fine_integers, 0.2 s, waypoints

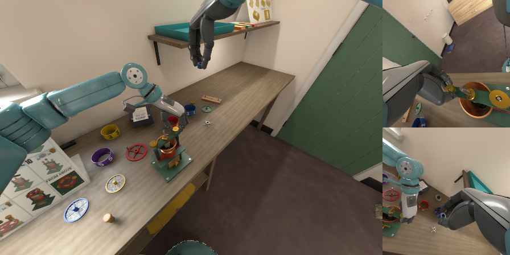R 537 -27 405, 0 0 -100, 87 50 0, 10, tips 15 35 125, 24 60 125, 6 59 125. L 511 60 175, 0 0 -100, 1 100 0, 16, tips 16 -30 124, 25 -60 125, 6 -61 125. Base. Head 0 45. Camera 166 0 524, 71 0 -71, 0 -100 0
53709,-2725,40494,15729,27187,-10,1006,1488,3480,12468,2405,6044,12525,615,5928,12504,51082,6021,17472,-125,-31401,18,1586,1601,-2989,12418,2480,-6032,12468,622,-6117,12487,0,0,0,6,7848

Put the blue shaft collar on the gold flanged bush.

53681,-2687,40501,15727,27189,-9,0,1688,4280,12168,2303,5533,12455,613,5717,12460,51085,6062,17566,-118,-31418,-32,98,1650,-5997,11213,2159,-4645,11936,532,-4518,11692,-11,11,1,11,7851
